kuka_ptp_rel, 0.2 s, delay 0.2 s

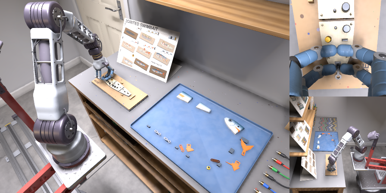R joints -37 29 110 -13 49 -134, 725 258 29, -1 -21 -98, -100 1 1, 0, tips 18 -8 130, 18 6 130, -18 11 131, -18 -11 131. Torso joints 303. Base. Camera 290 -616 806, 44 54 -72, 70 -71 -9

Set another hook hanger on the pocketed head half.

PTP_REL {A1 0.00, A2 -0.61, A3 -0.23, A4 0.16, A5 0.82, A6 -0.24}
GRIP(42.4)
SET_thumb({thumb_x 0.0, thumb_y -2.0, thumb_z 0.2})
SET_index({index_x 0.0, index_y 1.4, index_z -0.4})
SET_middle({middle_x 0.0, middle_y 1.7, middle_z -0.1})
SET_ring({ring_x 0.0, ring_y -1.7, ring_z -0.1})
